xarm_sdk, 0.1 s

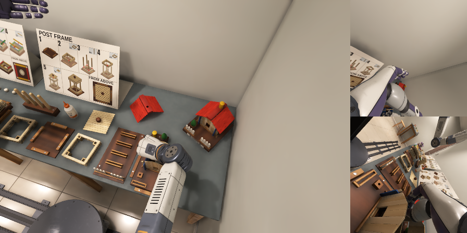R 540 -297 72, 38 23 -90, -28 95 13, 1, tips 14 37 124, 24 53 126, 6 54 126, -10 41 60, -22 40 54. L 546 37 542, 18 -98 1, -93 -17 33, 96, tips 15 12 123, 21 -106 124, 4 -106 125, -13 -107 122, -28 -104 102. Base. Camera 328 -521 766, 49 26 -83, 51 -86 3
right.set_servo_cartesian([539.6, -296.8, 71.5, 171.9, 25.1, -166.8])
right.set_gripper_position(12)
right.move_thumb(13.9, 36.9, 124.4)
right.move_index(23.9, 53.0, 125.9)
right.move_middle(6.0, 53.6, 125.6)
right.move_ring(-9.9, 40.8, 60.4)
right.move_little(-21.7, 40.5, 54.4)
left.set_servo_cartesian([546.5, 36.8, 542.4, 87.5, -70.6, 12.9])
left.set_gripper_position(850)
left.move_thumb(15.0, 12.0, 123.1)
left.move_index(21.1, -105.6, 124.2)
left.move_middle(4.0, -106.2, 125.3)
left.move_ring(-12.6, -106.9, 121.5)
left.move_little(-28.1, -104.4, 102.2)
base.move(0.0, 0.0, 0.0)

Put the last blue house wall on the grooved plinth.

right.set_servo_cartesian([539.8, -296.8, 70.9, 171.9, 25.1, -166.8])
right.set_gripper_position(47)
right.move_thumb(13.9, 33.9, 124.3)
right.move_index(23.8, 56.5, 125.9)
right.move_middle(6.0, 56.5, 125.5)
right.move_ring(-10.0, 40.5, 60.6)
right.move_little(-21.5, 40.5, 54.2)
left.set_servo_cartesian([546.7, 36.7, 542.3, 87.4, -70.6, 13.0])
base.move(0.0, -0.2, 0.0)
